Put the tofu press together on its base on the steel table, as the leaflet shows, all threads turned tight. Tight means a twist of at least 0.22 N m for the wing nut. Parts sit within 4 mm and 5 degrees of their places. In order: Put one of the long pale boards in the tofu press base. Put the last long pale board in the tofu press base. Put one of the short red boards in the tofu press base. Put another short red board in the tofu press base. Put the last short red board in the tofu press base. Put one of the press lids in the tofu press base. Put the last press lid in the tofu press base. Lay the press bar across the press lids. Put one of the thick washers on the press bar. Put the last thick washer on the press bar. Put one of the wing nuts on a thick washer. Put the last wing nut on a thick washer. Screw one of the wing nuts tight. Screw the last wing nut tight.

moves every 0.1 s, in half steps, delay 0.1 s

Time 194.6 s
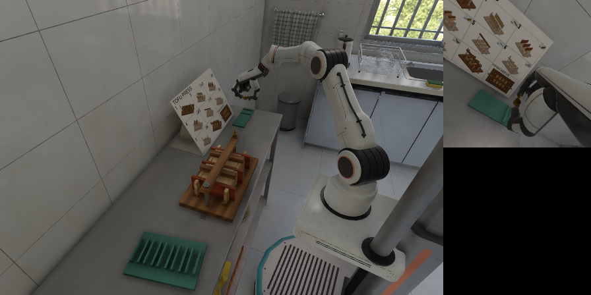C539 R534671571500600500408500540019t524539654i524595656m509563589r485560580l469559572e593582465

R497460482500504500500
R496464476500504500500
R492466467498506500500
R486464448498510500500
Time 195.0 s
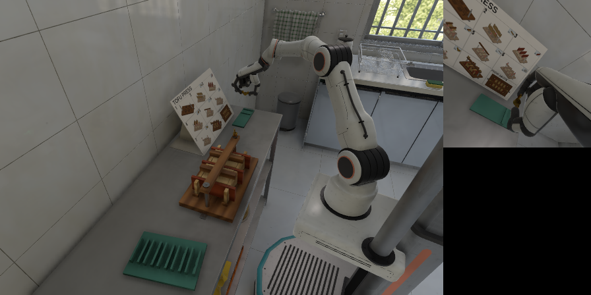C539 R533663568500600501409500542019t524539654i524595656m509563589r485560580l469559572e594577461

R480468426500514498500
R475480409500520498500
R470492398500522500500
R471496391500522500500
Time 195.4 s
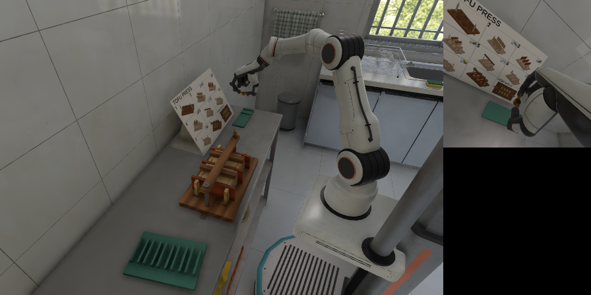C539 R529657554500600500414500552019t524539654i524595656m509563589r485560580l469559572e594565447

R474496393500522498500
R472496393500522498500
R472498393498520498500
R472498397498520498500
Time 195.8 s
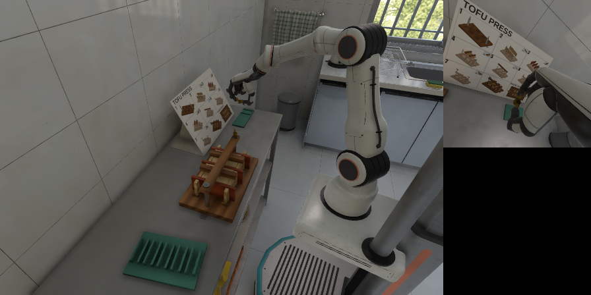C539 R523657530499600501425499566019t524539654i524595656m509563589r485560580l469559572e596555427

R473498399498520498500
R474496407500520498500
R475498411500520498500
R475498411498518498500
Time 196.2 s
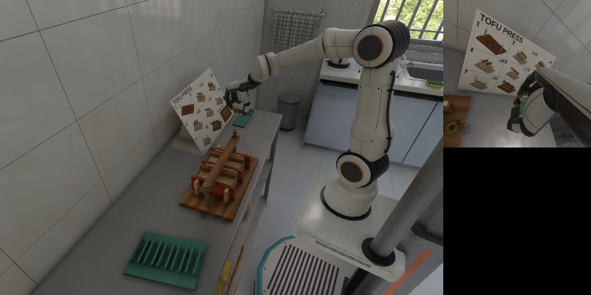C539 R517657509500600501436499577019t524539654i524595656m509563589r485560580l469559572e600550412

R475498411498518498500
R474498407498520498500
R474498403498522500500
R473500399498522500500
